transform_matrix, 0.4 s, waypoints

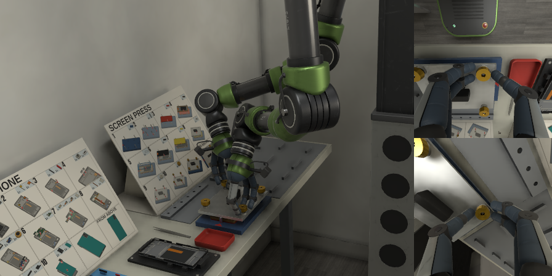R 393 -5 864, 1 1 -100, 82 -57 0, 27, tips 0 -23 145, 12 22 146, -12 22 147. L 278 117 865, 1 0 -100, 10 99 0, 28, tips 0 23 145, 12 -22 146, -12 -22 146. Base. Camera -354 1346 1599, 47 -80 -36, -87 -48 -8
right matrix: 0.572 0.820 0.008 0.393 0.820 -0.573 0.005 -0.005 0.009 0.003 -1.000 0.864; gripper: 0.027; thumb: 0.000 -0.023 0.145; index: 0.012 0.022 0.146; middle: -0.012 0.022 0.147
left matrix: -0.995 0.104 0.012 0.278 0.104 0.995 -0.003 0.117 -0.013 -0.001 -1.000 0.865; gripper: 0.028; thumb: 0.000 0.023 0.145; index: 0.012 -0.022 0.146; middle: -0.012 -0.022 0.146
base: 0.000 0.000 0.000

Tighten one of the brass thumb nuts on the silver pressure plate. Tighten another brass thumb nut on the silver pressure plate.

right matrix: 0.681 0.733 0.003 0.393 0.733 -0.681 -0.005 -0.005 -0.002 0.005 -1.000 0.865; gripper: 0.018; thumb: 0.000 -0.021 0.146; index: 0.012 0.015 0.147; middle: -0.012 0.014 0.147
left matrix: -0.970 0.245 0.001 0.277 0.245 0.970 0.003 0.117 0.000 0.003 -1.000 0.865; gripper: 0.019; thumb: 0.000 0.022 0.145; index: 0.012 -0.015 0.146; middle: -0.012 -0.015 0.146
